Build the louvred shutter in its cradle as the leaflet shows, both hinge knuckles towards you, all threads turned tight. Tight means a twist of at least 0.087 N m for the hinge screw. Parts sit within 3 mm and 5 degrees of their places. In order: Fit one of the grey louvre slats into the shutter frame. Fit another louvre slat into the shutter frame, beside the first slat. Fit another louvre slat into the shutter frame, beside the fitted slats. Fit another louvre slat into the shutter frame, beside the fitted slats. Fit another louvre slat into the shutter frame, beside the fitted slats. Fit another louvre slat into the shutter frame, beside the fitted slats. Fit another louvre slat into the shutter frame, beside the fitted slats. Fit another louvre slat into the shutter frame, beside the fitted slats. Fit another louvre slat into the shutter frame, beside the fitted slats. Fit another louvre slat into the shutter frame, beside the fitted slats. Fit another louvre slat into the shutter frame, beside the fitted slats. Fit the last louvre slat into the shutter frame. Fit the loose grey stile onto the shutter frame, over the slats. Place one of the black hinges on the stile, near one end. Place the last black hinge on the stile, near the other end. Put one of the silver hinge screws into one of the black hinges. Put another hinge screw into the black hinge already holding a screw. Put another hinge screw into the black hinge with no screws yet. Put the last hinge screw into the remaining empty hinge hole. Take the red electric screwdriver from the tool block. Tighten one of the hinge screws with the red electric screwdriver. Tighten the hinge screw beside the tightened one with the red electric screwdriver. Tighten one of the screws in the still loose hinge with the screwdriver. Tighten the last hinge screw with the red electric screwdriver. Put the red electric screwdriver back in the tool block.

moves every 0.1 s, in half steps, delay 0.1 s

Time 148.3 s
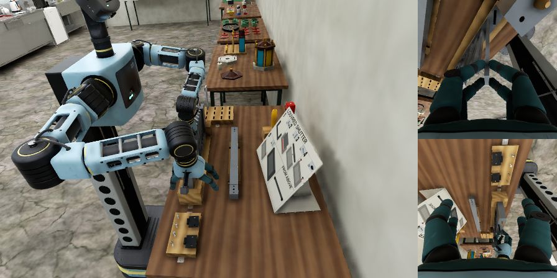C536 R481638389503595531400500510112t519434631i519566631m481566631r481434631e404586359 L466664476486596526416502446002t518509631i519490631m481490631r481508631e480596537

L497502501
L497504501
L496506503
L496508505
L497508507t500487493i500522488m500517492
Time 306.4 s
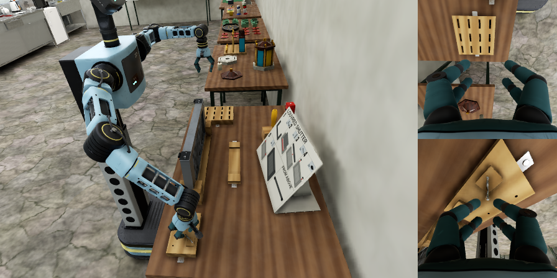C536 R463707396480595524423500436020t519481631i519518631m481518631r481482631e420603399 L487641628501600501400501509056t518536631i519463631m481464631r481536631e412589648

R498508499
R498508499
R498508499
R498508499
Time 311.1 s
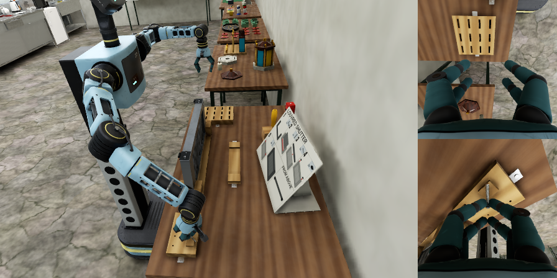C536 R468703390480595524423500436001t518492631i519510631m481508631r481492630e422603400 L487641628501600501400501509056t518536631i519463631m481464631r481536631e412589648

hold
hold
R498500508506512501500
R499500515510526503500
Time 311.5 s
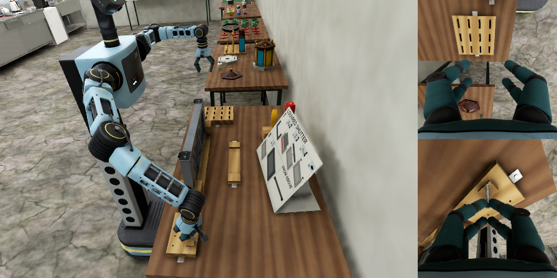C536 R468702390480595525422500437001t518492631i519510631m481508631r481492630e422604400 L487641628501600501400501509056t518536631i519463631m481464631r481536631e412589648

R501500521515536505500
R502502523515540505500
R502502523518540504500
R499502524518540504500
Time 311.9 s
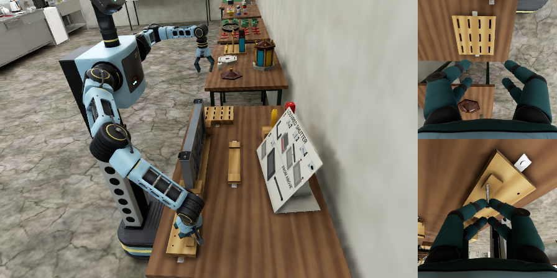C536 R468703394483592535412502453001t518492631i519510631m481508631r481492630e423605400 L487641628501600501400501509056t518536631i519463631m481464631r481536631e412589648

R500500522518540504500
R500500522515540505500
R502502523515540505500
R501502525515540505500
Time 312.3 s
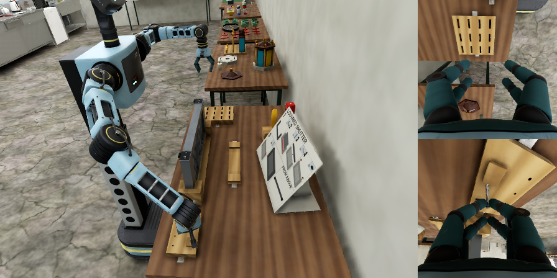C536 R469703398491588547403503476001t518492631i519510631m481508631r481492630e422607400 L487641628501600501400501509056t518536631i519463631m481464631r481536631e412589648

R499502524518540504500
R500504522518540504500
R499510520514534502500
R500520518512528503500
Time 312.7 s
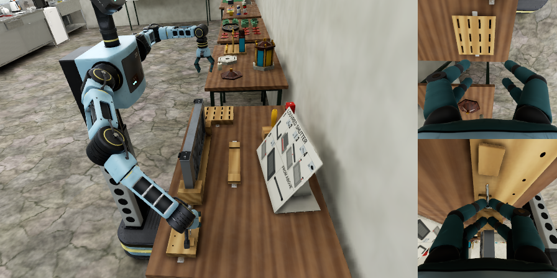C536 R470704402501582557400501499001t518492631i519510631m481508631r481492630e419608400 L487641628501600501400501509056t518536631i519463631m481464631r481536631e412589648

R499530511
R498536504
R499526502500502500500
R497514501
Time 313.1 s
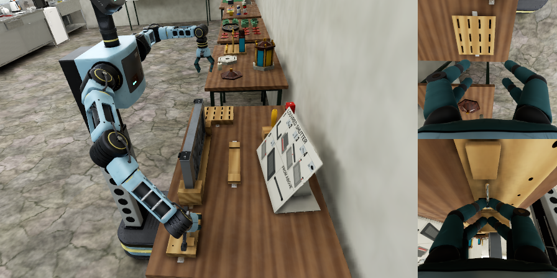C536 R470709404505580560400500509001t518492631i519510631m481508631r481492630e421613403 L487641628501600501400501509056t518536631i519463631m481464631r481536631e412589648

hold
hold
hold
R497500496
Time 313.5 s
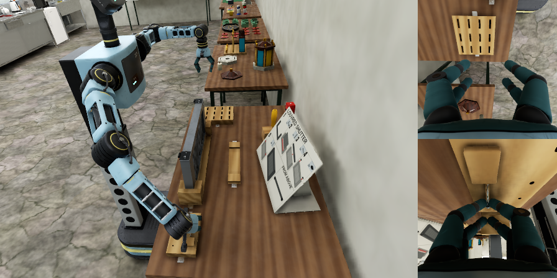C536 R470710404505580560400500509001t518492631i519510631m481508631r481492630e421613403 L487641628501600501400501509056t518536631i519463631m481464631r481536631e412589648

R499502493
R498502490
R497502492
R498498495
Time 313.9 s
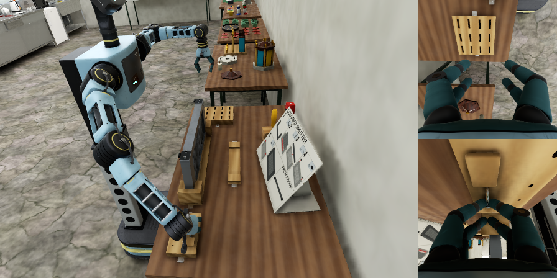C536 R470710402505580560400500509001t518492631i519510631m481508631r481492630e422615403 L487641628501600501400501509056t518536631i519463631m481464631r481536631e412589648

R498496495
R498492495
R497492496i500497499
R497490496
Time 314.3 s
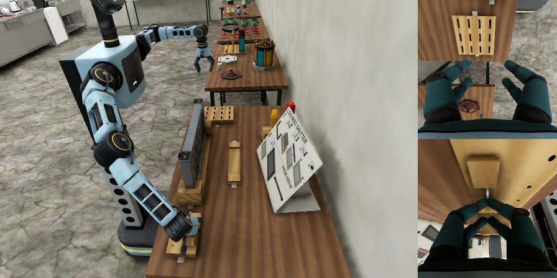C536 R470710402505580560400500509000t518493631i519508631m481508631r481492630e422614403 L487641628501600501400501509056t518536631i519463631m481464631r481536631e412589648

R497490496t500501500i500499500
R498490495496500500500e499482493
R497490496488500501500
R498490495484500501500t500501499m500499500r500501500
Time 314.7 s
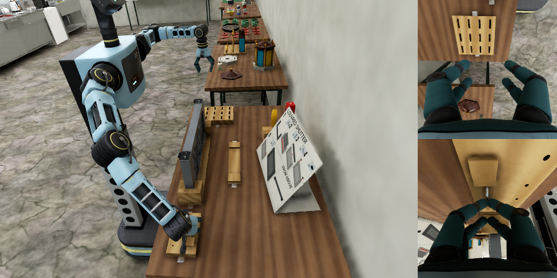C536 R470708401505581559400500509000t518493631i519508631m481508631r481492630e421613402 L487641628501600501400501509056t518536631i519463631m481464631r481536631e412589648

R498490495484500501500i500498499
R498490495484500501500
R498492495484500501500t500501500
R499492493484500501500
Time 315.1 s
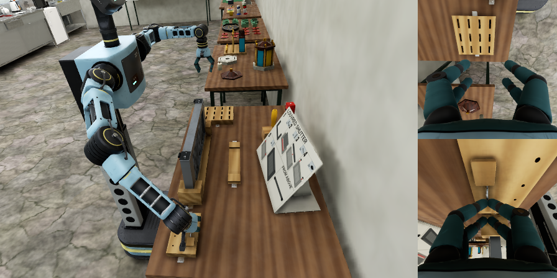C536 R470707400504587549400500509000t518494631i519508631m481508631r481493631e418606399 L487641628501600501400501509056t518536631i519463631m481464631r481536631e412589648

R497494492484500501500
R499494493484500501500
R497494492484500501500
R497496492484500501500
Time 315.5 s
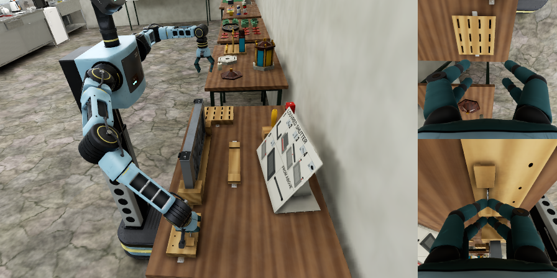C536 R470706398504591542400500509000t518494631i519508631m481508631r481493631e416604398 L487641628501600501400501509056t518536631i519463631m481464631r481536631e412589648

R497496492484500501500
R500498491485500499500
R499498493487500500500
R498498495
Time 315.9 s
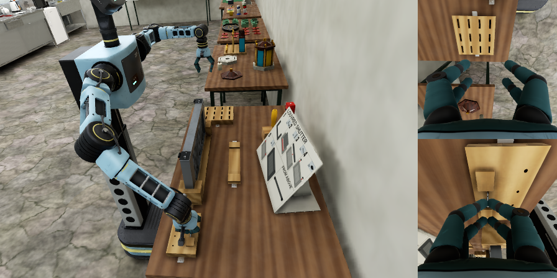C536 R469706396503594533400500509000t518494631i519508631m481508631r481493631e415601397 L487641628501600501400501509056t518536631i519463631m481464631r481536631e412589648

R496496498
R496492503
R499486506
R500480509
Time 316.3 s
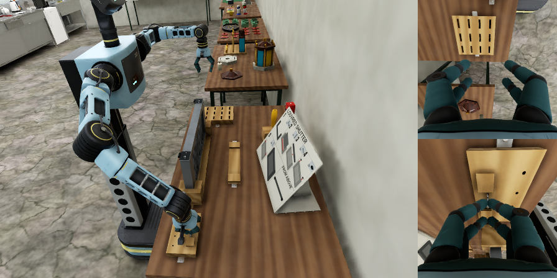C536 R469705396503595531400500509000t518494631i519508631m481508631r481493631e414601396 L487641628501600501400501509056t518536631i519463631m481464631r481536631e412589648

R500474509
hold
R496488503
hold
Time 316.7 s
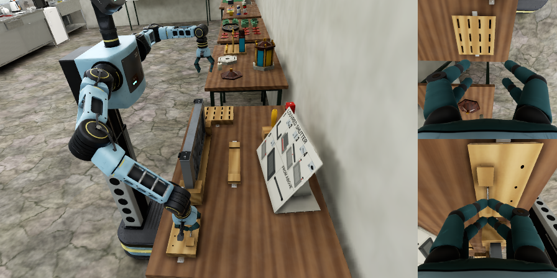C536 R469702397503595530400500510000t518494631i519508631m481508631r481493631e412598395 L487641628501600501400501509056t518536631i519463631m481464631r481536631e412589648

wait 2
Ri500499500
Rt500492503i500507503m500508503r500492503
Rt500477505i500526506m500523505r500474506
Rt500457504i500542504m500544504r500461505
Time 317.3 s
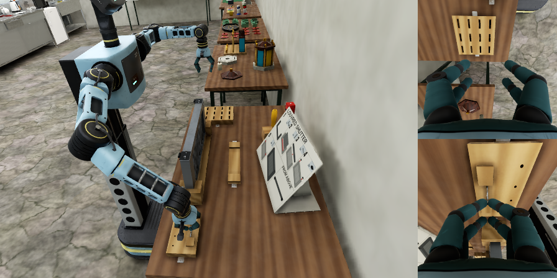C536 R469701397503595531400500509005t518490633i519511632m481511632r481489632e412598395 L487641628501600501400501509056t518536631i519463631m481464631r481536631e412589648

Rt500455499i500544500m500543501r500452499
Ri500535495m500535496r500465496
Rt500480494i500523494m500523494r500476494
Rt500489497
